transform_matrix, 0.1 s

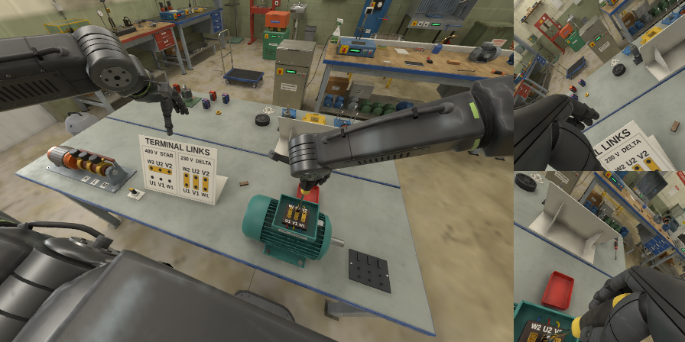R 452 -10 400, -4 -2 -100, 94 -34 -3, 21, tips 13 21 104, 19 52 105, 3 59 104, -11 49 101, -23 53 91. L 443 372 527, 0 0 -100, -98 -21 0, 81, tips 13 10 103, 18 -89 104, 3 -90 105, -11 -90 102, -24 -88 86. Base. Camera 125 29 802, 61 21 -77, 33 -94 0
right matrix: 0.342 0.939 -0.040 0.452 0.939 -0.342 -0.015 -0.010 -0.028 -0.033 -0.999 0.400; gripper: 0.021; thumb: 0.013 0.021 0.104; index: 0.019 0.052 0.105; middle: 0.003 0.059 0.104; ring: -0.011 0.049 0.101; little: -0.023 0.053 0.091
left matrix: 0.209 -0.978 -0.002 0.443 -0.978 -0.209 -0.001 0.372 0.001 0.002 -1.000 0.527; gripper: 0.081; thumb: 0.013 0.010 0.103; index: 0.018 -0.089 0.104; middle: 0.003 -0.090 0.105; ring: -0.011 -0.090 0.102; little: -0.024 -0.088 0.086
base: 0.000 0.000 0.000

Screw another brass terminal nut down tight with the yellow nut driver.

right matrix: 0.330 0.943 -0.036 0.453 0.943 -0.331 -0.020 -0.011 -0.031 -0.027 -0.999 0.412; gripper: 0.006; thumb: 0.015 0.049 0.094; index: 0.017 0.039 0.100; middle: 0.003 0.049 0.101; ring: -0.010 0.047 0.101; little: -0.023 0.052 0.091
left matrix: 0.209 -0.978 -0.001 0.443 -0.978 -0.209 -0.001 0.371 0.000 0.001 -1.000 0.527
